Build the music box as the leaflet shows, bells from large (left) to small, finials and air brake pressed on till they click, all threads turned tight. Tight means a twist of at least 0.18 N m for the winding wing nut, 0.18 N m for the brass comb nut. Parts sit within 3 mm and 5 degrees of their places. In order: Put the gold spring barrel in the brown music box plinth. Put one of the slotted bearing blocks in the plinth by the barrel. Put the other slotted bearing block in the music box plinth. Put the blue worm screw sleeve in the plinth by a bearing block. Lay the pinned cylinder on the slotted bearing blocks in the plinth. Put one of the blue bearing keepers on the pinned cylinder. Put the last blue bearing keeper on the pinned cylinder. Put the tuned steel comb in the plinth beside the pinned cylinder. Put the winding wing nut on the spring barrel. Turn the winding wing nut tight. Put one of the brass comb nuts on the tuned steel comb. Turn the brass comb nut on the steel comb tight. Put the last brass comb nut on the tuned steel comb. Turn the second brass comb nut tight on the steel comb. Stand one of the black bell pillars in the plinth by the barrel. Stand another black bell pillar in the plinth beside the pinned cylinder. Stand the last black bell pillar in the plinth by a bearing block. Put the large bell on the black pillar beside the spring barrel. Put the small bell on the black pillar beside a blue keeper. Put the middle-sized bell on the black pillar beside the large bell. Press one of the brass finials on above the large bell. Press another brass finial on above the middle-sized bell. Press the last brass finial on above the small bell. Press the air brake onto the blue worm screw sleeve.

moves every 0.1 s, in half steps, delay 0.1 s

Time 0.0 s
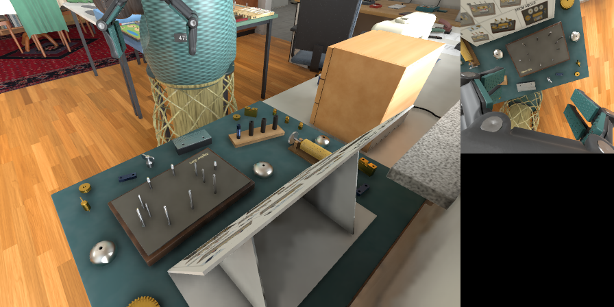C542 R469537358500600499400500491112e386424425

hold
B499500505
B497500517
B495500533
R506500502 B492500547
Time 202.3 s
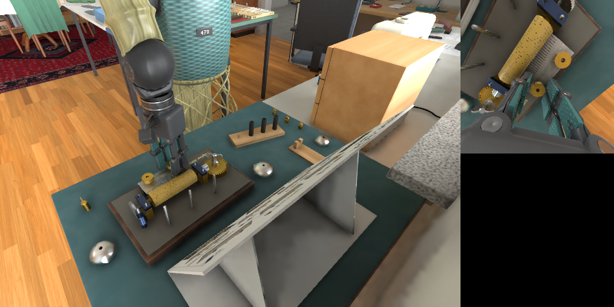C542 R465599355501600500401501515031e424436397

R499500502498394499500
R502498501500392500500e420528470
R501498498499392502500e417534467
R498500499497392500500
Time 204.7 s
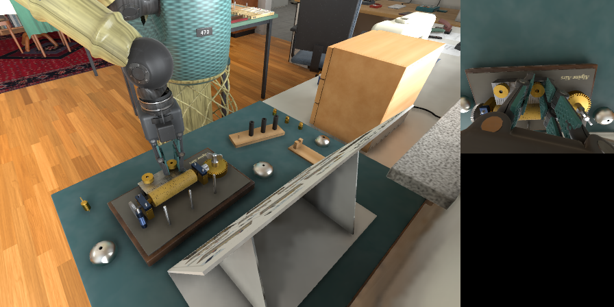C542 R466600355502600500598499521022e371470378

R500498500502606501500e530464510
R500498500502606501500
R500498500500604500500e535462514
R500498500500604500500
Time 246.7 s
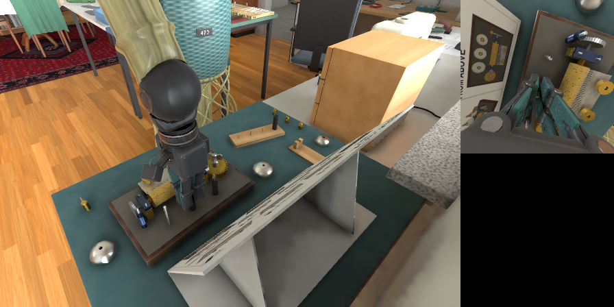C542 R480599330501600500432501574008e431448387

hold
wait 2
R500500500500500500511
hold
hold
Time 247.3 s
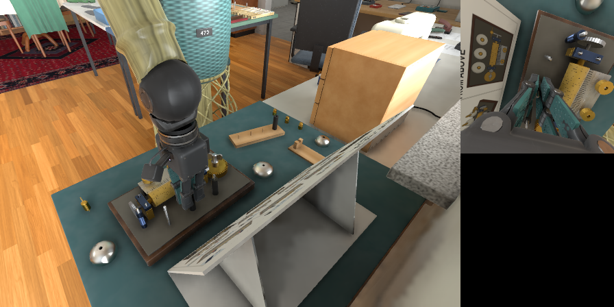C542 R480599329501600500432501574018e431448387

hold
R500496500
R500480500
R503460502500500500518
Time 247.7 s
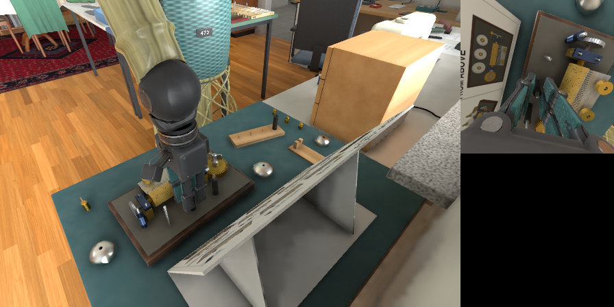C542 R480597329501600500432501574019e430447388

R511440516
R520432533
R538446559e511456546
R554470578500498500500e529464544
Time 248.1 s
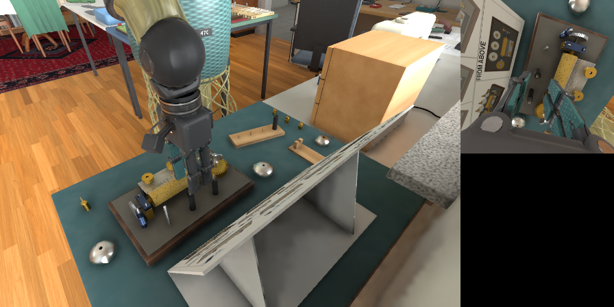C542 R485585337501600499432501574037e430438397

R561488586e545470544
R561498589e551478541
R561500589e553480543
R560500590502500501500e551482541
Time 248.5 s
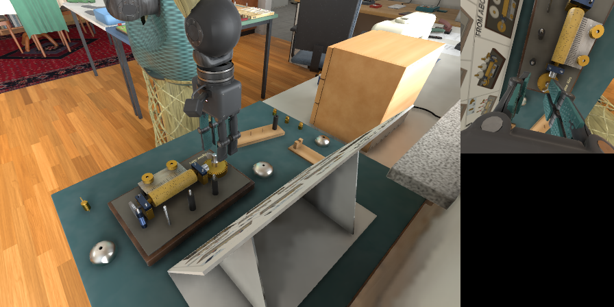C542 R498584356501600499432501573037e442432407

R561498589e550484543
R561500589e551486546
R561500591e551488546
R561500591e549488547
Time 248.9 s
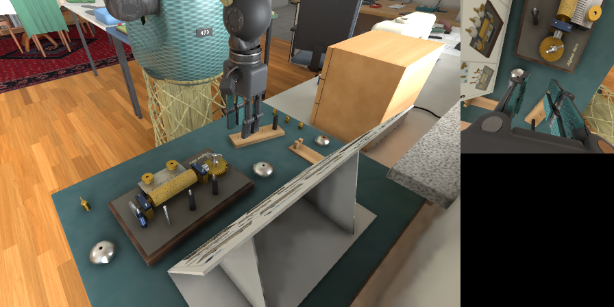C542 R512584375500600499432501573037e454429418

R561498589e549490547
R559500587e547494548
R561502589e547496548
R559504587e547500548
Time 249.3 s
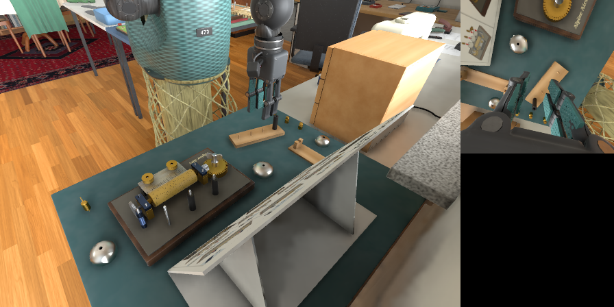C542 R527584398500600499432501573037e466427429

R556518582500500500500e554508541
R549536572
R532546544
R514546518e529528482
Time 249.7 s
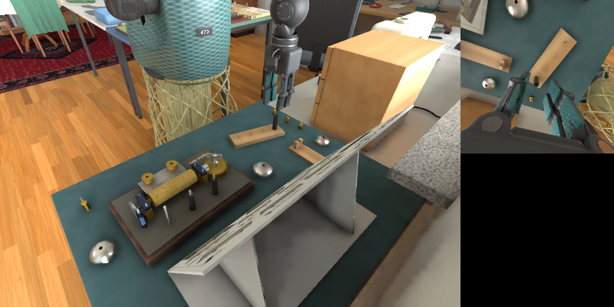C542 R536590410500600499432501573037e479430437

R502532504e508522469
R498520499e501514476
R498510499
R500506500
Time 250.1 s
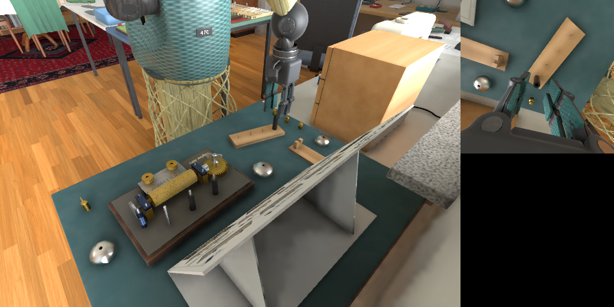C542 R536596411500600500432500573037e480433432

hold
hold
hold
hold
R501512498
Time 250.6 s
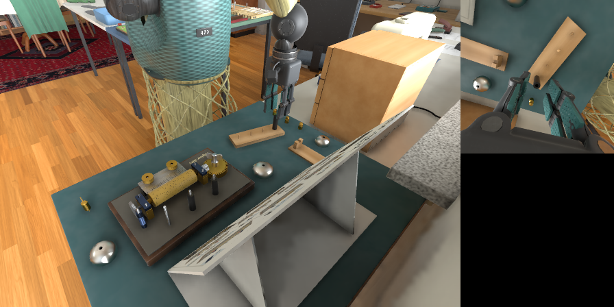C542 R536596410500600499432501573037e480434432

R501524498502498501500
R501528498e515518484
R500524500500500500500e509516484
R500516500e504512485
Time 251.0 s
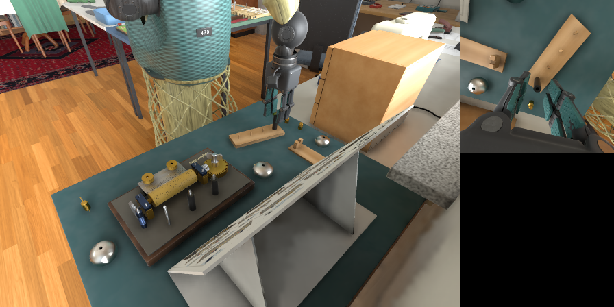C542 R536602410500600500431500573037e483437429

R500508500e501508488
R502504501e500504493
Re500502497
hold
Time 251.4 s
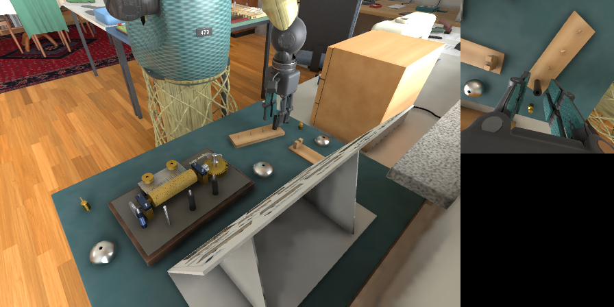C542 R536603410500600500431500573037e483438427

R500498500500500500463
hold
R500500500
hold
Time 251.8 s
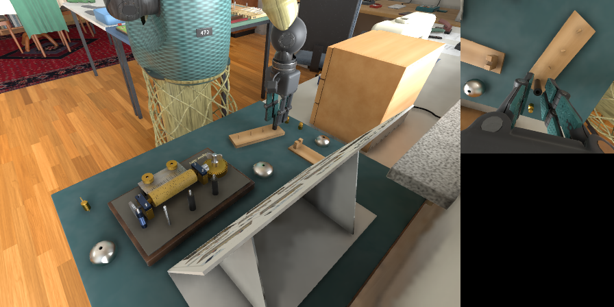C542 R536603410500600500431500573008e483438427

hold
hold
hold
hold
R500484500
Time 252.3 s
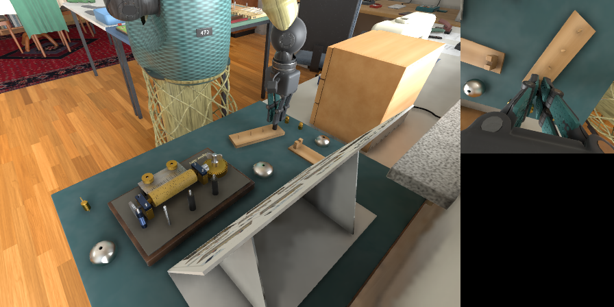C542 R536603410500600500431500573008e483438427

R498464499
R493442492
R486428482e440460503
R470432460e426464485
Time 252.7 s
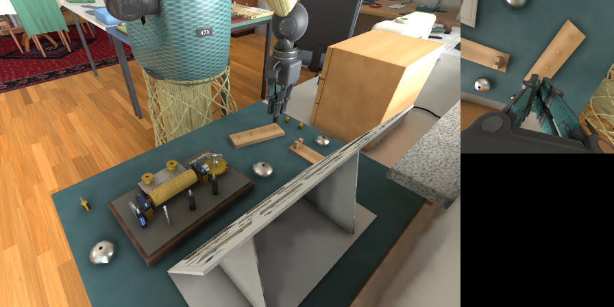C542 R535591408500600500431500573008e474431429

R453446437e424474471
R440468420e427486460
R437484415e437498455
R438492413e441502455
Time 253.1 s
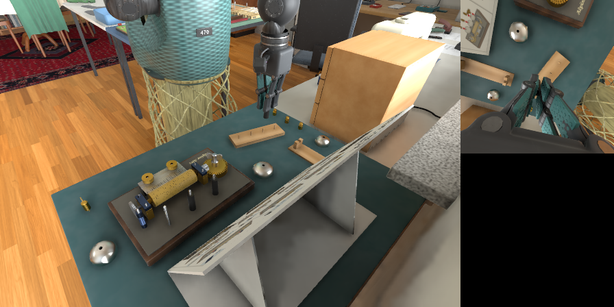C542 R521583389500600501431500573008e457428421

R438492413e441504458
R436490412e440506460
R436490412e439506461
R436490412e441508463
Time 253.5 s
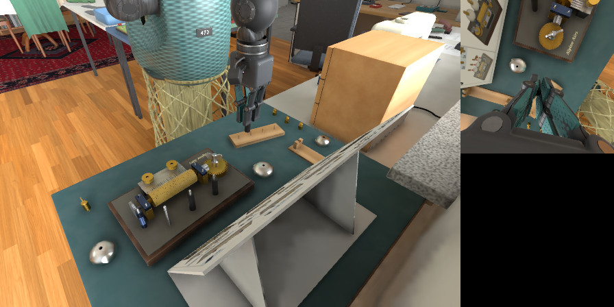C542 R508581372500600500431500573008e443429411

R438492413e441510465
R438492413e441512465
R436492412498500499500
R436490412
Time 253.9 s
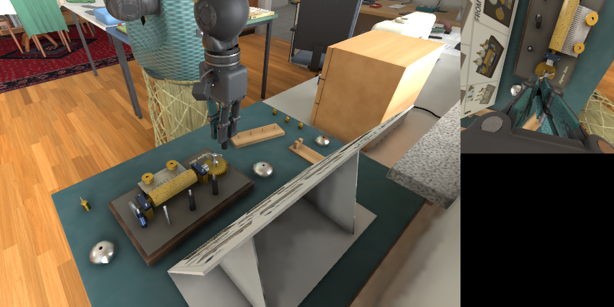C542 R494579353501600500431500573008e429432402

R438490413
R438490413e447522470
R438492413e446524469
R436494412e450526470
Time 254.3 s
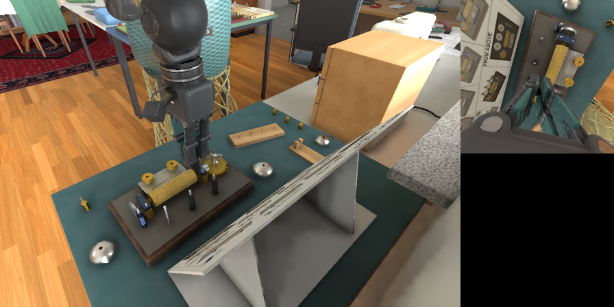C542 R479577333501600500431500573008e416437395

R443500419e459528471
R459512444e475526476
R475520466
R491520486
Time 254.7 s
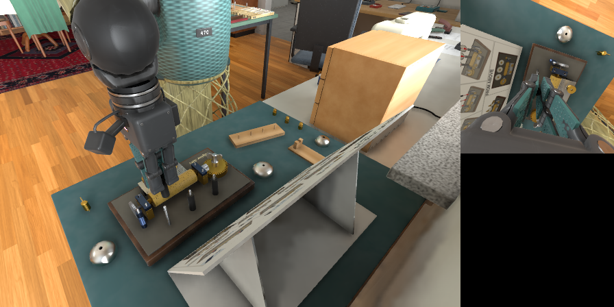C542 R469579320501600500431500573008e409443390

R500516497
R502510501
R502506501
hold
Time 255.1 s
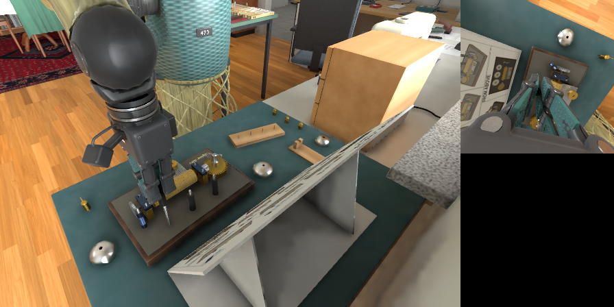C542 R469582319500600500431501573008e410445388

hold
hold
hold
hold
R502498501
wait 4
R502502501
R502504501
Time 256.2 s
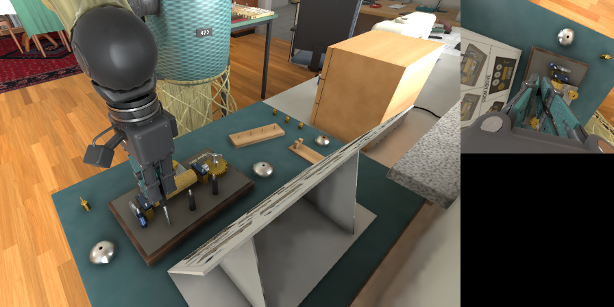C542 R469582320501600500431501573008e411445388

R502508501
R500510503
R499510502
R500510500
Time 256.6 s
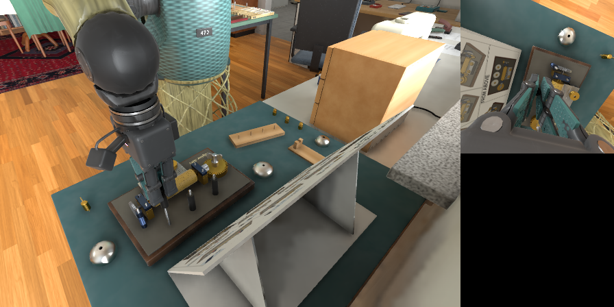C542 R470584320501600500431501573008e411445388

R500510500
R502510501
R502510501
R500510500
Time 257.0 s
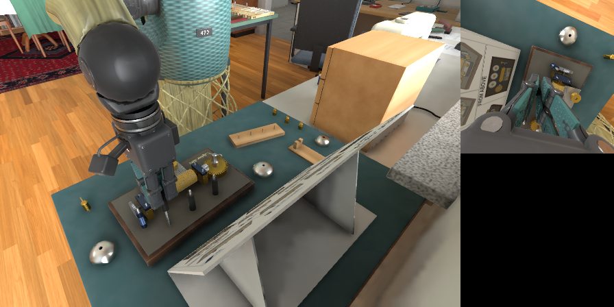C542 R470586320500600500431501573008e412446387

R500510500
R500510500
R502510501
R502512501
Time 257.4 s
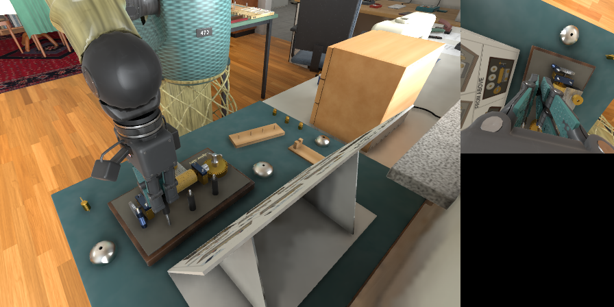C542 R469589320501600500431501573008e413447386

R500512500
R500510500e498506493
R502510501e498506493
R502510501
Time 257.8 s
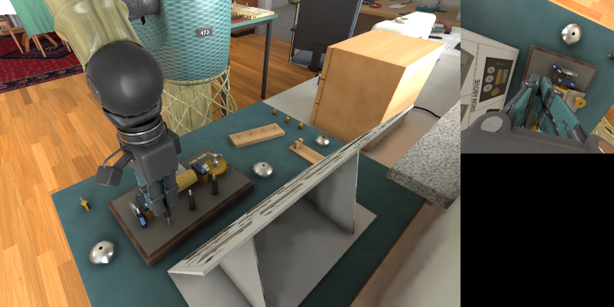C542 R469591320500600500431500573008e413449384

R502510501
R500510500
R500510500
R500510500
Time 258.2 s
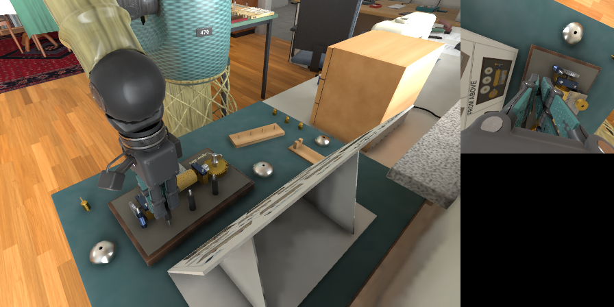C542 R469594320500600500431501573008e414450383

R502512501
R502512501
R500510500
R500510500
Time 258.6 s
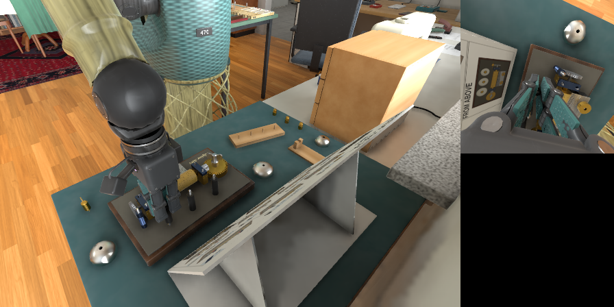C542 R469596320500600500431500573008e415451382

R500510500
R502510501
R502510501
R500508500
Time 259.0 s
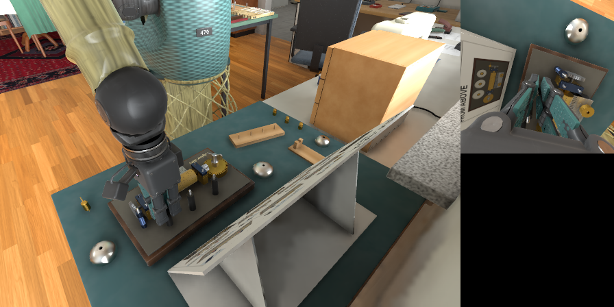C542 R469599320501600500431501573008e416452382

hold
hold
R500500500
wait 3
R500500500500500500511
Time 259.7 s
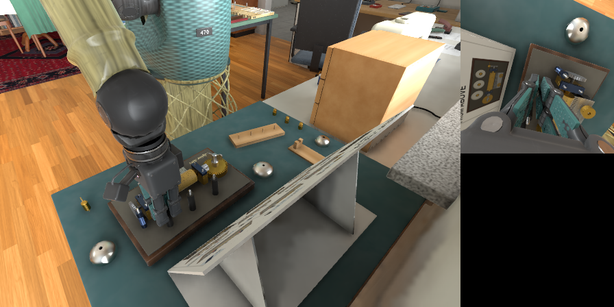C542 R469599320501600500431501573008e416452382

hold
hold
hold
R502494501
R502478501
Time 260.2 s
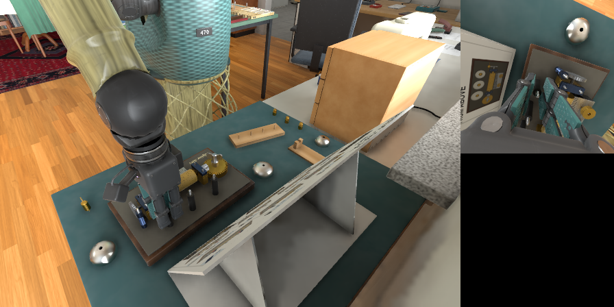C542 R469599320501600500431501573019e416452382

R505460504500500500540
R513440512500498500540
R528434526500492500540e496462532
R549446545499486502530e510466530
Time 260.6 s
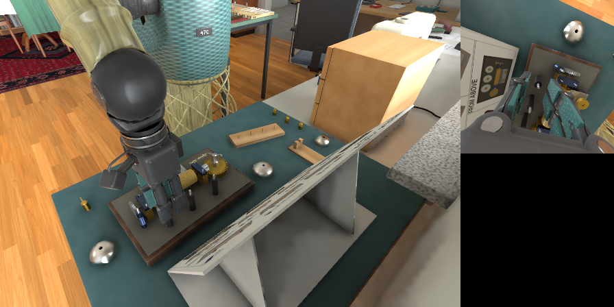C542 R471589321501600500430501572061e414446387

R567468558499482502500
R575486564502480501500
R579496567502478501500
R579500567500478500500e543494513
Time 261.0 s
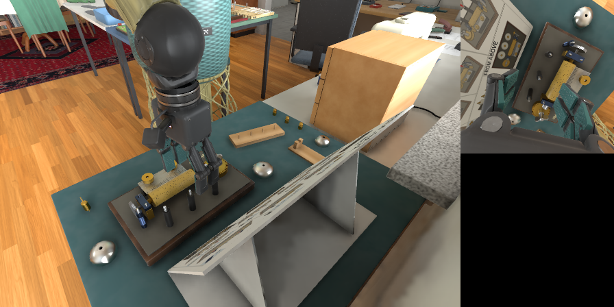C542 R486583334500600499421500561078e424440393

R578500566501478498500
R575500567501478498500
R577500568500478500500
R579500567500478500500e549498512
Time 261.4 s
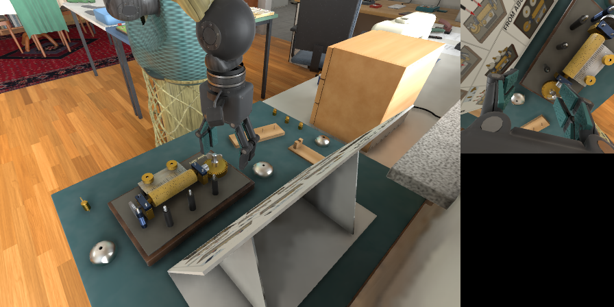C542 R506583351500600499411500545078e435439396

R575510564503480500500e546508505
R565534557503482500500e556518499
R552556547500484500500e560528493
R536574532500490500500
